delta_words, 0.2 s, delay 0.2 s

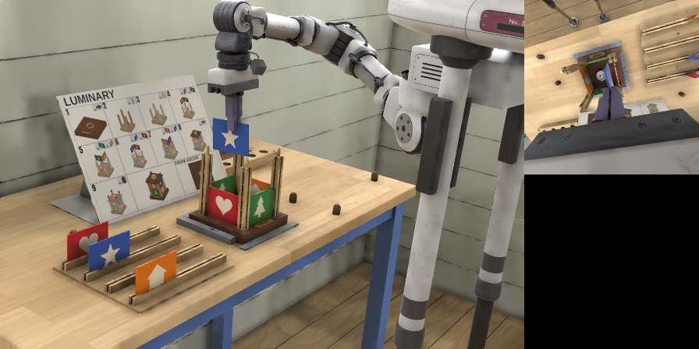R -30 422 1504, 7 100 -4, -63 1 -78, 2. Base. Camera 1509, 2 33 94, 100 -7 0

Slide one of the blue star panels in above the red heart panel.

R left 5 down 5 near 10 tipaway 0 close 2 B500500500
